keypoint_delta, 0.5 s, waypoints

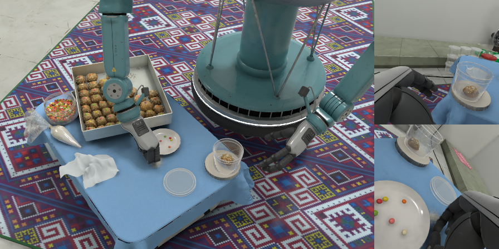R -97 851 686, -1 100 -4, 61 -2 -79, 0, tips 17 38 106, 19 53 107, 7 44 69. L 235 813 688, -73 65 19, 25 0 97, 92, tips 15 7 124, 21 -100 125, 4 -100 125. Camera 851, 1 72 70, 100 -2 0

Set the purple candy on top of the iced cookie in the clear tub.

R501496500500501500500501500t500501500i500499499m500500500 L500500500499500496501500504t500500500i500500500m500500500
